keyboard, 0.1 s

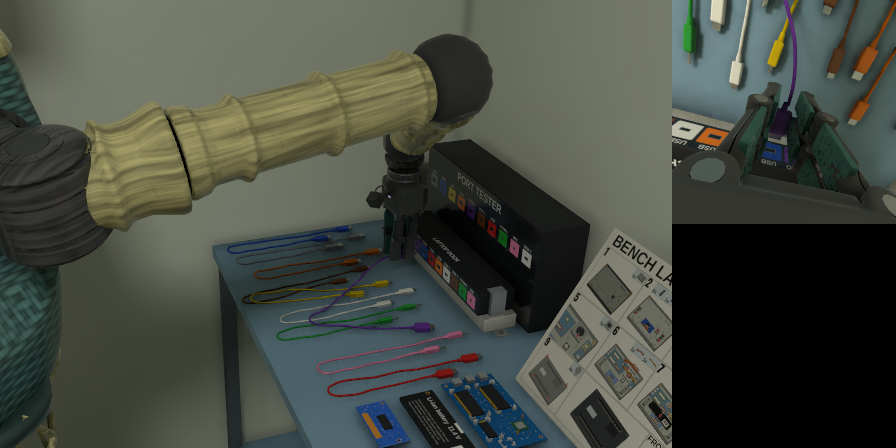R 139 794 1475, -1 100 0, -37 0 93, 19. Base. Camera 862, 1 45 89, 100 -2 0

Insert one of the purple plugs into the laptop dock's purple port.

> d1 f1 w9 x19
